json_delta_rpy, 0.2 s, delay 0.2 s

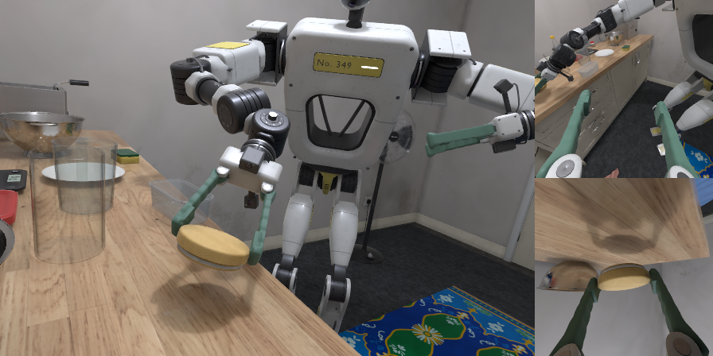R 864 -139 86, 87 -5 -50, -7 98 -21, 97. L 443 217 214, -15 -91 -39, -94 25 -24, 124. Camera 1272 -6 289, -95 -17 -25, -20 97 12

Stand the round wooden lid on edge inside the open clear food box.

{"right": {"position": {"x": -14.2, "y": -10.3, "z": 10.6}, "rotation": {"roll": -6.8, "pitch": -1.2, "yaw": 4.8}, "grip": 0.70}}
